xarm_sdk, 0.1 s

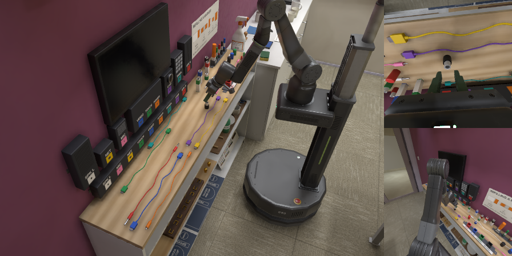R 551 157 71, 41 -7 -91, 17 99 0, 30. Base. Camera 265 1527 1113, 19 -71 -67, -96 -26 0
arm.set_servo_cartesian([551.3, 156.8, 71.2, -179.8, 24.9, 170.2])
arm.set_gripper_position(235)
base.move(0.0, 0.0, 0.0)

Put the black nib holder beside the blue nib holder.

arm.set_servo_cartesian([552.2, 155.9, 56.5, -180.3, 24.8, 170.1])
